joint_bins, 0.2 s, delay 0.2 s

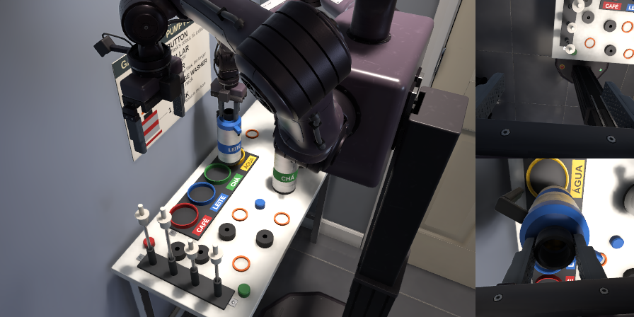R joints 93 44 -118 90 -63 2 -140, 502 -256 253, 0 1 -100, -99 -11 0, 41. L joints 11 141 21 125 -78 58 137, 334 293 635, 0 0 -100, 0 -100 0, 110. Torso joints 944. Base. Camera -79 767 1111, 35 -65 -67, -88 -47 0

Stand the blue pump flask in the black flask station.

128 103 126 121 131 131 127 72 128 128 128 128 128 129 128 255 127 128 128 128
